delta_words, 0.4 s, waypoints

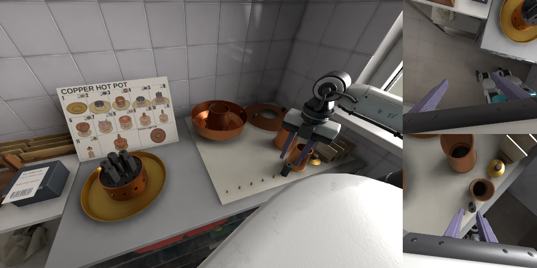R 308 407 357, -1 100 0, 75 1 -66, 37. L -390 239 -68, 0 100 0, 77 0 64, 128. Base. Head -40 40. Camera 1368, 0 64 77, 100 0 0

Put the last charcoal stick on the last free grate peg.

R right 10 down 1 tipaway 0 L right 0 B500500500
